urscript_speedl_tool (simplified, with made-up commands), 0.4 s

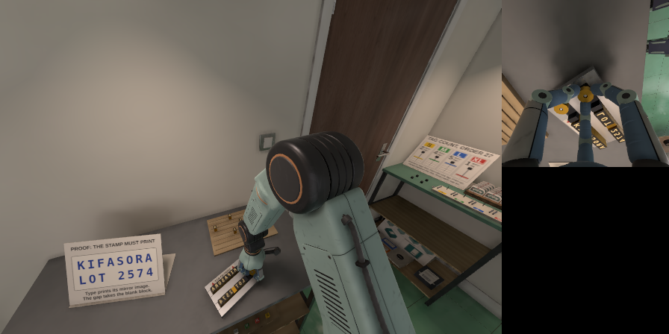R 6 689 343, 0 100 -1, -38 -1 -92, 20, tips 0 -18 146, 16 8 147, -15 9 146. Base. Camera 726, 0 52 85, 100 0 0

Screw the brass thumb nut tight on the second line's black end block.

speedl(in_tool([0.000, -0.002, 0.001, 0.00, 0.00, 1.03]), a=5)
rq_move(246)
set_thumb([0.000, 0.000, 0.000])
set_index([0.000, 0.000, 0.000])
set_middle([0.000, 0.000, 0.000])
set_base([0.000, 0.000, 0.000])
